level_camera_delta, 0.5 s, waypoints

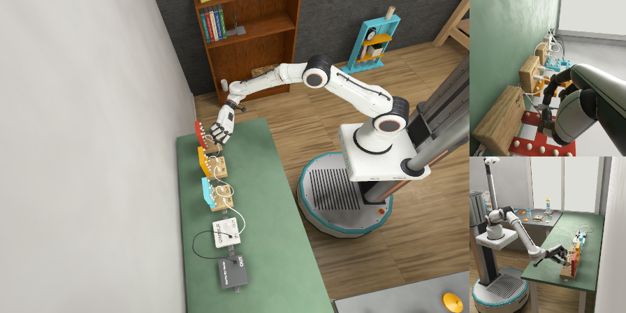R -240 937 668, -80 53 -28, 26 -11 -96, 0, tips 25 52 154, 34 78 157, 9 64 89, -14 61 79, -32 59 72. Base. Camera 1818, -10 86 50, 99 12 0

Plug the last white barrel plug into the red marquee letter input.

R496517503501499505501t501509496i494491495m500500500r500501499l500500500 B500500500
